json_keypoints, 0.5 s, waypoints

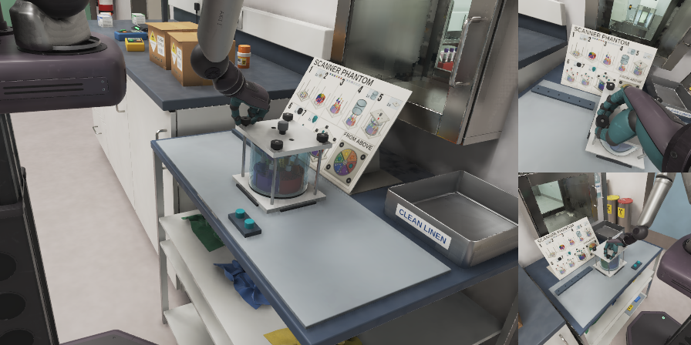R 458 114 962, 10 42 -90, 99 0 10, 20, tips 13 23 124, 23 57 125, 7 59 126, -10 43 56, -22 42 51. Base. Camera 48 -814 1317, 39 81 -44, 91 -41 6
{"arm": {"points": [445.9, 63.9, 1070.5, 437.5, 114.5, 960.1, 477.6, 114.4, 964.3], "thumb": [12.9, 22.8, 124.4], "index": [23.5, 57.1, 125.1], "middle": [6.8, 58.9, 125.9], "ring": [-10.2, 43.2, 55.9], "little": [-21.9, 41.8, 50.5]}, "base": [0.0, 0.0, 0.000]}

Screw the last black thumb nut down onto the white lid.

{"arm": {"points": [444.6, 65.1, 1069.9, 445.0, 114.9, 960.0, 470.2, 114.0, 962.5], "thumb": [15.1, 31.0, 123.4], "index": [22.6, 53.7, 124.1], "middle": [5.9, 54.8, 124.8], "ring": [-10.6, 42.8, 55.7], "little": [-21.4, 41.5, 50.7]}, "base": [0.3, 0.0, 0.000]}
